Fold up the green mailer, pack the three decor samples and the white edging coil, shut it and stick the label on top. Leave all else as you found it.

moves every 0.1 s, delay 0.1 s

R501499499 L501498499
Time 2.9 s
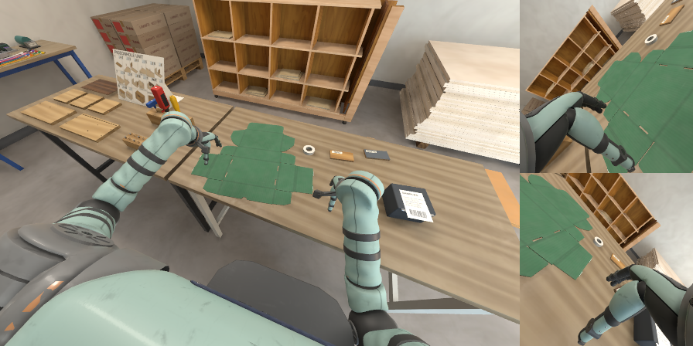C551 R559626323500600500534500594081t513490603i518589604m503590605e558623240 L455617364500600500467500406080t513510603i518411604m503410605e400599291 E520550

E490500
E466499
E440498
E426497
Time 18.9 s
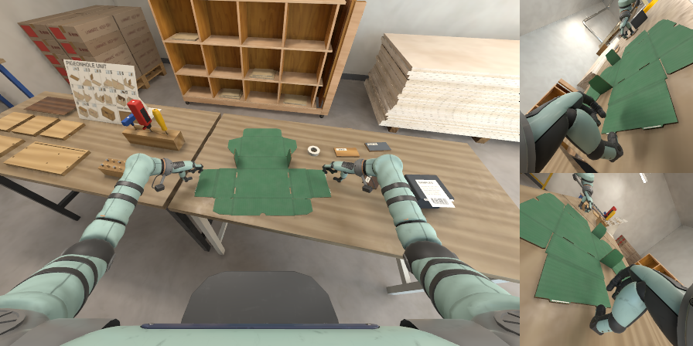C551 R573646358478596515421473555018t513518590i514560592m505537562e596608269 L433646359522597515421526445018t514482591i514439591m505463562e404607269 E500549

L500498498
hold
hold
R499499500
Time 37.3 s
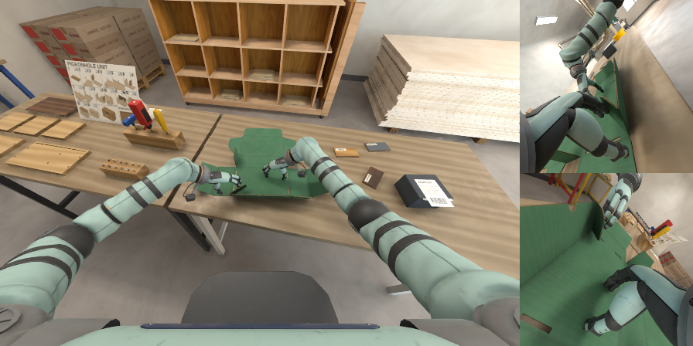C551 R516650362499600501402499521059t513502604i517573605m503574605e567600293 L473642339521598507406522472060t513497605i517426606m503424605e397598275 E500549

L505503494
Li501499499
hold
L500499502
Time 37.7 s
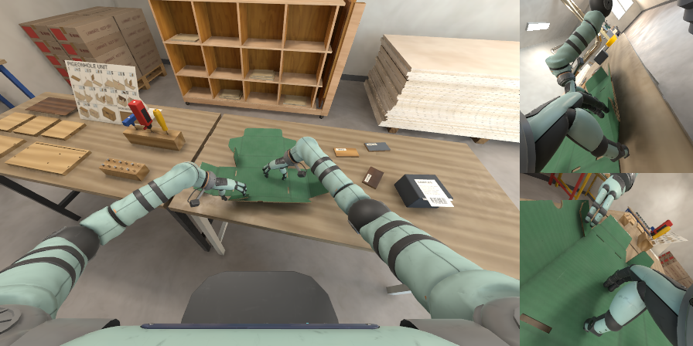C551 R516650362499600501402499521059t513502604i517573605m503574605e567600293 L476644334520598505405521478061t513497605i518424605m503424605e398600275 E500549

L494490512500497499500
L487478526500493499500
L483470532501492499500
L482468531501492499500t500499500i499504501m500502500
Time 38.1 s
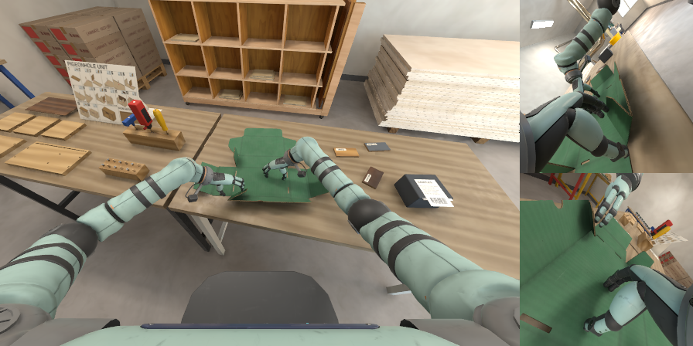C551 R516650362499600501402499521059t513502604i517573605m503574605e567600293 L472638342521598506407522472061t513497605i518423605m503424605e397595278 E500549

L480473527504498498500t500493500i499510501m500507500
L475479524508506497500t500488500i499514501m500512500
L471487520510512496500t500489500m500511500
L467494516511514496500t500495500i500503500m500502500
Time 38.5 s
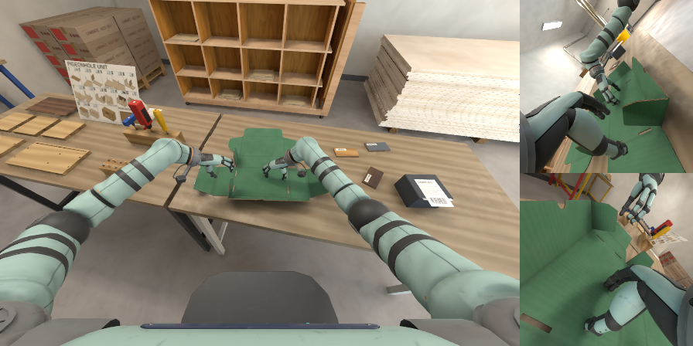C551 R516650362499600501402499521059t513502604i517573605m503574605e567600293 L464628352524596512407527473048t513492605i518432606m503430605e396591280 E500549

L463503512510512496500t500501500i500502500m500501500
L459511507508510497500t500497500m500502500
L457516504507508497500t500490498i500509498m500505499
L457517503506506497500t500499500i500501500m500501500
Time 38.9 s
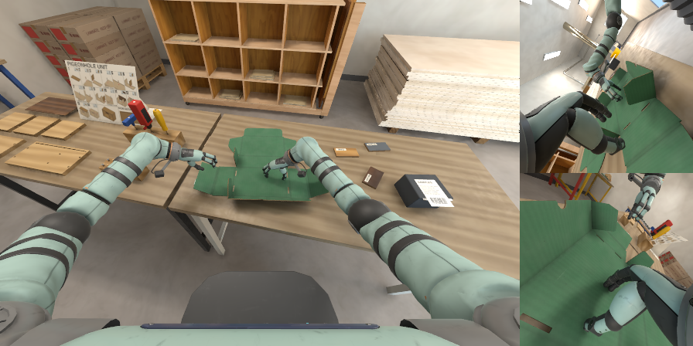C551 R516650362499600501402499521059t513502604i517573605m503574605e567600293 L448629357533592521406535495039t513487605i517437606m503435605e396592280 E500549

L471511502504504499500t499500500m500501500
hold
L500500501500500501500i500498500
hold
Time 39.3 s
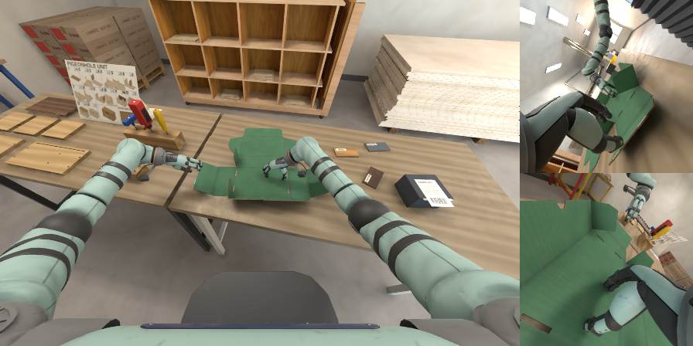C551 R517650362499600501402499521059t513502604i517573605m503574605e567600293 L436633358538589525408538504033t512484604i517438606m503438605e397593280 E500549

L501501501
L500511501
L501524502
L508523502
